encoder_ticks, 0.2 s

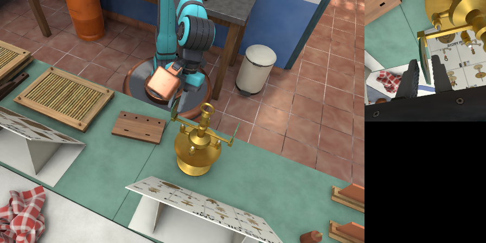R joints -29 -6 100 -16 66 39, 621 251 279, 42 -5 -91, 11 99 0, 21. Camera 1095 395 890, -56 -14 -81, -34 94 8
1715,1980,3185,1871,2801,2496,21

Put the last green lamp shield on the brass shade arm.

1709,1971,3174,1871,2816,2498,61
